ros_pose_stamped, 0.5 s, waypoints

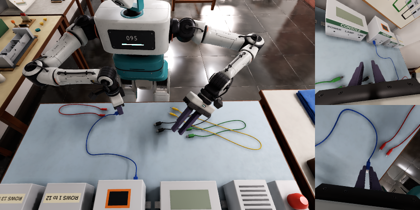R 343 -73 841, -2 -1 -100, -86 -50 3, 13. L 472 221 919, 50 -56 -66, 0 -77 64, 30. Base. Camera 781 160 1544, -57 -5 -82, -7 100 -1
right_pose: {position: {x: 0.3425, y: -0.0732, z: 0.8412}, orientation: {x: 0.867, y: -0.497, z: -0.006, w: 0.011}}
right_gripper: {position: 0.0128}
left_pose: {position: {x: 0.4722, y: 0.2208, z: 0.9189}, orientation: {x: 0.908, y: 0.087, z: 0.244, w: 0.330}}
left_gripper: {position: 0.0298}
base: {forward: 0.0000, left: 0.0000, turn_left: 0.000}

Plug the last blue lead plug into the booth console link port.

right_pose: {position: {x: 0.3701, y: -0.0279, z: 0.8612}, orientation: {x: 0.980, y: -0.182, z: -0.015, w: 0.080}}
right_gripper: {position: 0.0000}
left_pose: {position: {x: 0.4727, y: 0.2210, z: 0.9188}, orientation: {x: 0.908, y: 0.087, z: 0.244, w: 0.330}}
base: {forward: -0.0001, left: 0.0000, turn_left: 0.000}
